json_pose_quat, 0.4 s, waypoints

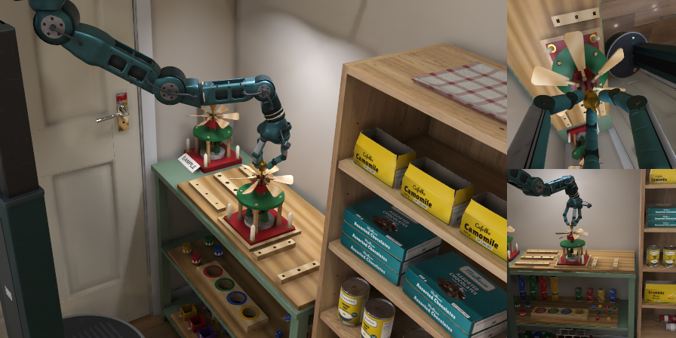R 530 -342 258, -16 19 -97, -61 75 25, 27, tips 0 -22 152, 19 11 152, -19 11 152. Base. Camera -627 -1562 1193, 59 64 -50, 75 -66 4
{"arm": {"position": [0.530, -0.342, 0.258], "rotation": [0.046, 0.335, -0.934, -0.118], "gripper": 0.027, "thumb": [0.000, -0.022, 0.152], "index": [0.019, 0.011, 0.152], "middle": [-0.019, 0.011, 0.152]}, "base": [0.000, 0.000, 0.000]}

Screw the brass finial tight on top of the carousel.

{"arm": {"position": [0.529, -0.343, 0.258], "rotation": [0.044, 0.344, -0.930, -0.117], "gripper": 0.009, "thumb": [0.000, -0.016, 0.150], "index": [0.011, 0.006, 0.149], "middle": [-0.011, 0.006, 0.149]}}
